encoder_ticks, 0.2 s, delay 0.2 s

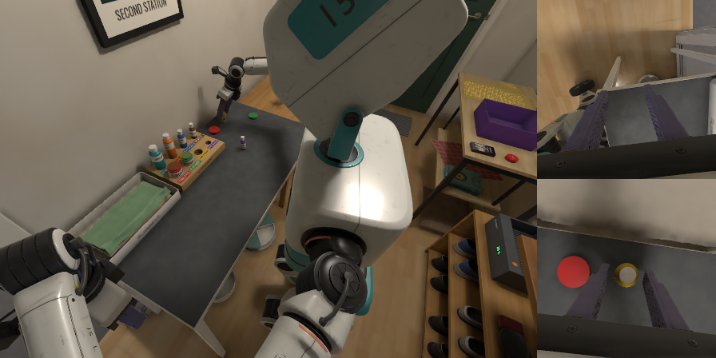R joints 100 72 -108 80 86 -62 23, 556 -533 52, 36 -8 -93, -22 -98 0, 49. L joints 105 67 -86 107 -79 105 -62, 413 342 179, 0 0 -100, 97 -23 0, 52. Torso joints 343. Base. Camera 137 394 728, 12 -65 -75, -97 -24 5
3187,2864,817,2955,3031,1346,2305,49,3244,2814,1070,3266,1150,3243,1345,52,343,0,0,2048

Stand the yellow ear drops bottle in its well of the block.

3171,2861,816,2951,3028,1365,2307,49,3244,2814,1070,3266,1150,3243,1345,52,343,0,0,2048
